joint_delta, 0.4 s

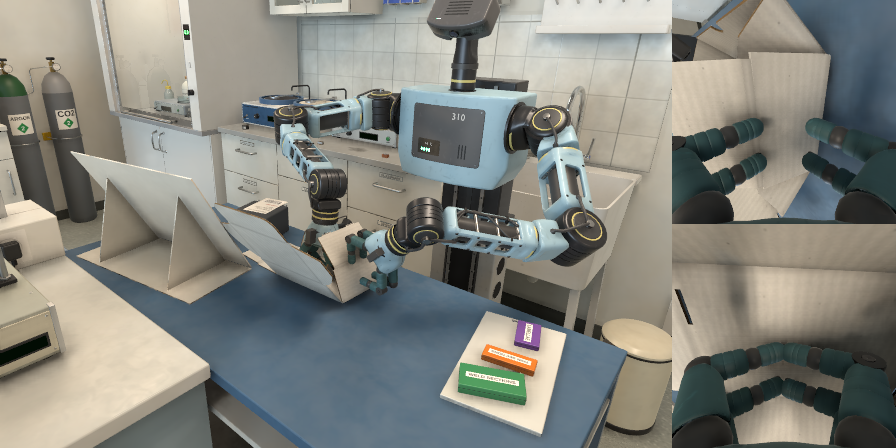R joints 85 30 -102 97 78 -74 -22, 485 -87 887, 11 -1 -99, -2 100 -1, 0, tips 19 -6 108, 19 6 108, -19 4 106, -19 -7 109. L joints 44 33 -49 95 87 -73 -51, 482 25 939, -3 -70 -71, 4 71 -70, 33, tips 19 25 110, 19 -24 108, -19 -23 108, -19 25 110. Torso joints 719. Base. Camera 1176 581 1407, -69 -62 -38, -67 74 1

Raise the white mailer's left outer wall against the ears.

R500501500499501500498500t500507495i500490493m500492495r500511491 L509494488504482496520502t500499500i500494503m500497503r500499499 B500500500
